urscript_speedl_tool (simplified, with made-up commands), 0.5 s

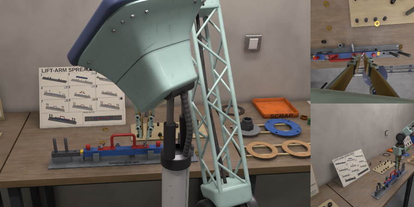R -46 743 1313, -2 100 -1, 99 2 -12, 16. Base. Camera 869, 0 42 91, 100 0 0

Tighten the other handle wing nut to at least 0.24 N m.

speedl(in_tool([0.002, 0.003, 0.047, 0.05, 0.00, 0.28]), a=5)
rq_move(232)
set_base([0.000, 0.000, 0.000])
